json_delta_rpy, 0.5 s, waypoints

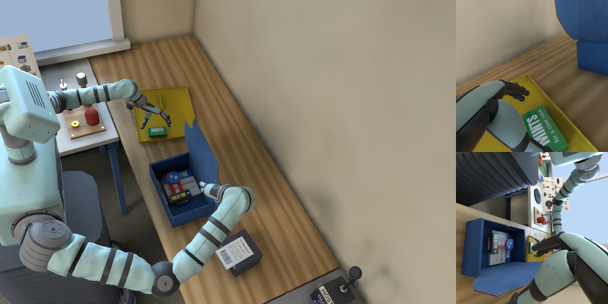R 543 -117 275, 34 32 -88, -70 72 0, 81, tips 13 -10 103, 18 89 104, 3 90 105. L 444 393 46, -1 -47 -88, -99 11 -5, 81, tips 13 19 99, 18 -96 100, 3 -96 101. Base. Camera 258 -706 1376, 27 54 -80, 95 -30 12

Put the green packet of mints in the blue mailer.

{"right": {"position": {"x": 0.0, "y": 0.3, "z": 0.0}, "thumb": {"thumb_x": -0.1, "thumb_y": 0.2, "thumb_z": 0.0}, "index": {"index_x": 0.0, "index_y": -0.1, "index_z": 0.0}, "middle": {"middle_x": 0.0, "middle_y": -0.1, "middle_z": 0.0}}, "left": {"position": {"x": 0.2, "y": -4.8, "z": -25.5}, "rotation": {"roll": -0.1, "pitch": 0.0, "yaw": 0.0}, "grip": 0.99, "thumb": {"thumb_x": 0.0, "thumb_y": -2.2, "thumb_z": 1.9}, "index": {"index_x": 0.0, "index_y": 1.5, "index_z": 1.5}, "middle": {"middle_x": 0.0, "middle_y": 0.5, "middle_z": 0.4}}, "base": {"forward": 0.0, "left": 0.1, "turn_left": 0.0}}
